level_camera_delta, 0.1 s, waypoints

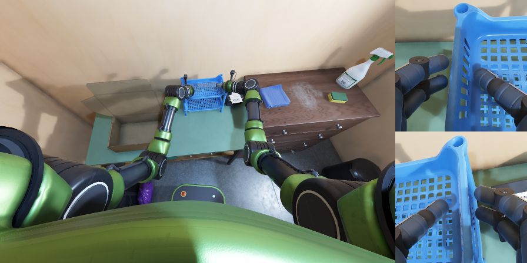R 161 703 667, -18 66 73, 98 14 12, 26, tips 0 -22 146, 12 22 146, -12 22 146. L -90 704 636, -23 65 72, 97 21 12, 25, tips 0 22 145, 12 -21 146, -12 -21 146. Base. Camera 1661, 0 90 43, 100 0 0

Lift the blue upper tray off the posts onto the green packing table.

R502502501500500500489t500506500i500493500m500493500 L498500501500500500490t500494500i500506500m500506500 B500500500
